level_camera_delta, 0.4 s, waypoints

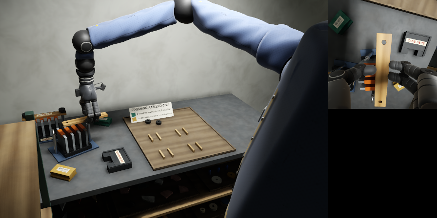R -304 639 1091, 0 100 -1, 54 -1 -84, 27, tips 0 -25 158, 15 24 160, -15 24 160. Camera 1654, 3 46 89, 100 -5 0

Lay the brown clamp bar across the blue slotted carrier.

R457511480500485501485t500506497i500494498m500494498
